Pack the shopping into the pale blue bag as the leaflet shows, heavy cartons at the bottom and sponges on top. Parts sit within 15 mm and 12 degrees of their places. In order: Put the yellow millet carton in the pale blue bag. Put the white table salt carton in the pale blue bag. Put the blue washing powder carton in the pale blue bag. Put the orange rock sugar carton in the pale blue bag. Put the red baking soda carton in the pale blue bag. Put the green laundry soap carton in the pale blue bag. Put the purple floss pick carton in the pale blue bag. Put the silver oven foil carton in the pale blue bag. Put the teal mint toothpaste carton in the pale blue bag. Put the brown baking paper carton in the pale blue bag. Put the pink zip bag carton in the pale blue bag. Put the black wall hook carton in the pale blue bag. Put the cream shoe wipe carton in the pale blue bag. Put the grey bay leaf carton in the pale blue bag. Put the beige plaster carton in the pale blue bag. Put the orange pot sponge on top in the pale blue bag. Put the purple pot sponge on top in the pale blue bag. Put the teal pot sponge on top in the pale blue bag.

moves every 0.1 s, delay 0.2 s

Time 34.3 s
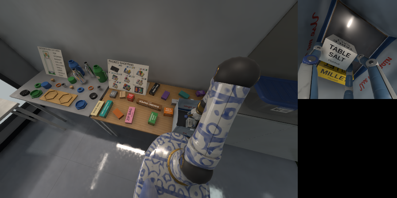C556 R585687325500600502524498597063t500423650i514515649m486515649e562549301

R500515500
R500510500
R500506499
R500502499
hold
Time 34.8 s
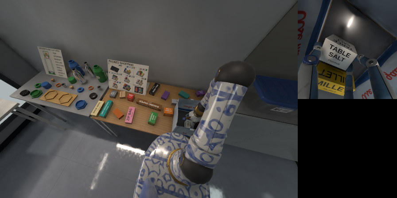C556 R585695325500600502524498597063t500423650i514515649m486515649e567554306

R500499500
hold
Rt500500499i507504500m493504500
Rt500491495i508505501m492505501
Rt500490495i509504501m491505501
Rt500485493i511505502m489505502
R500501500t500494497i508501500m491501500
